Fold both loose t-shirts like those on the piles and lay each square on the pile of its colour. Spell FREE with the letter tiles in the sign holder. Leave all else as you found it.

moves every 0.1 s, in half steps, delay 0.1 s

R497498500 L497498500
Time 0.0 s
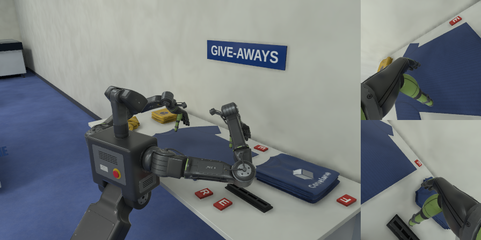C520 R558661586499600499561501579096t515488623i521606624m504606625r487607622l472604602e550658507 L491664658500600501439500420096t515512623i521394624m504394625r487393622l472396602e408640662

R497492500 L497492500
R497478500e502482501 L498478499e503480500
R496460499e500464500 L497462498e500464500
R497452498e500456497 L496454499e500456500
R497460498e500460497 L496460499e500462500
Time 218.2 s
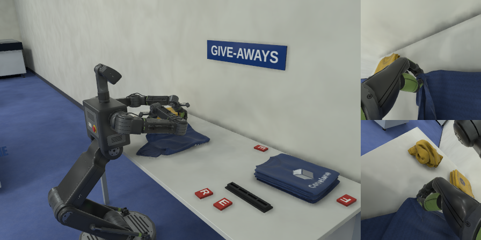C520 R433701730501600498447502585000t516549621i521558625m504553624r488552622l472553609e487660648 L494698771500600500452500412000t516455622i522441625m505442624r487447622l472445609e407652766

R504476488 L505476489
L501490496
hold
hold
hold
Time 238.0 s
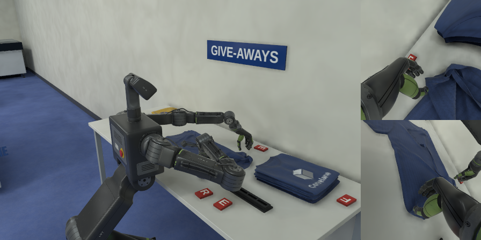C520 R518704600499600495519505598039t515520624i521574625m504575625r488575622l472577609e539662507 L585703659495600499403495475040t515481624i521426626m504425625r487425622l473423609e487652660

R497524500 L496524502
R498522499 L497522500
R497518500 L497518500
R499510502 L497508500
hold
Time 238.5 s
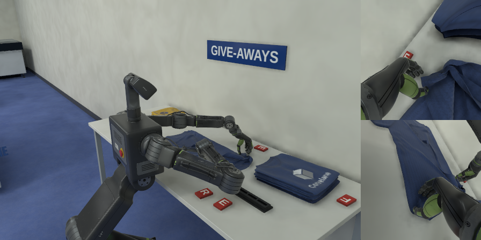C520 R517711600499600495519505598040t515519624i521574625m504575625r488575622l472577609e538664506 L585710659495600499403495475040t515481624i521426626m504426625r487425622l473423609e487655658

R497498500
L496498499
R497498500498500499500
hold
hold
hold
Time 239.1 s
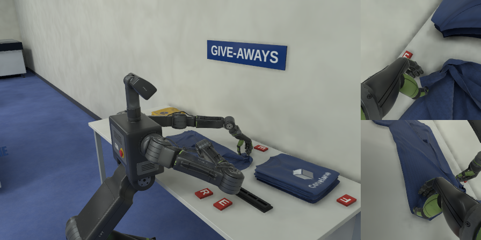C520 R517712600499600494519506598040t515519625i521574625m504575625r488575622l472577609e538665507 L585710659495600499403495475040t515481624i521426626m504426625r487425622l473423609e487655658

hold
R499498502
R500498503 L496496502
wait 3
Rt500505500i500498500m500499500r500494500l500494500 L496498499t500498500i500503499r500506500l500507500
Rt501513498i500494499m500497500 Lt501490499i500507499m500502500
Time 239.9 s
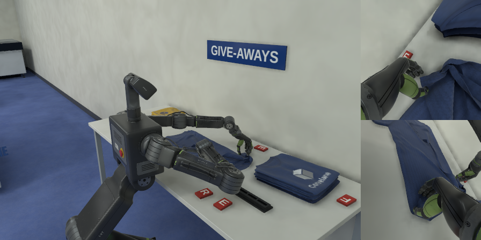C520 R518712601499600494519506598040t515519625i521574625m504575625r488575622l472577609e538665507 L584710660495600499403495475040t515481624i521426626m504426625r487425622l473423609e487655658

Rt501520495i500489498m500495499r500495500l500495500 Lt500496500i500503500m500501500
Rm500494499r500496500l500496500 Lt501489498i500506499m500504499r500503500l500502500
Rt501508498i500494499m500495499r500496500l500496500 Lt499500500i501500500m500501500l500502500
Rt500500501i500498500m500497500r500496500l500496500 Lt500494499i500504499m500502500r500502500l500502500
Rt500495502i500501501r500496500l500496500 L494496501t500489498i500506499m500503500r500502500l500502500
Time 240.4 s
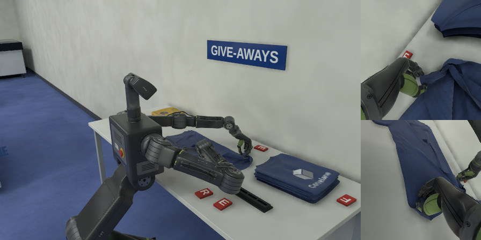C520 R518712601499600494519506598011t516539620i521563624m504568624r488567622l472569609e538665507 L584710659495600499403495475025t516471623i521433625m504429624r487432622l472430610e487655659

Rt499495502r500497500l500496500 Lt501490498
Rt499495502l500498500 Lt501487496i500507498m500505499r500503500l500503500
Rt499495502i500502501m500500501r500502500l500502500 Lt500495499i500504500r500504500l500504500
Rt500497501m500501501r500499500l500499500 Lt500495498i500504499m500504499
Rt500503499i500498500m500499500r500498500 Lt500498500i500503500m500503500r500503500l500503500
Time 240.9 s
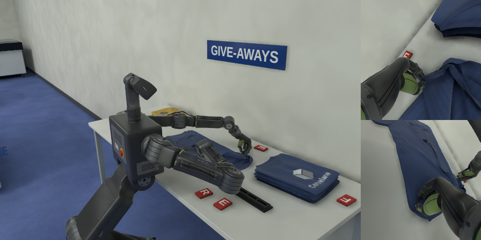C520 R518712601499600494519506598018t515532623i521564625m504567625r488563622l472565609e538665507 L584710659495600499403495475005t516458620i521441623m504434624r487436622l472434610e487655659

Rt501512497i500493498m500497499 L496498499t501493498i499506499m500504500
Rt502518494i500490497m500495498 Lt501492498r500502500l500502500
Rt503526489i499486495m500492497r500499500l500499500 Lt502484493i499510496m500506498r500503500l500503500
Rt503524488i499487495m500492497r500498500l500498500 Lt502486494i500510497r500503500l500503500
Rt504524486i499484494m500492498r500498500 Lt503480490i500514495m500507498r500503500l500503500
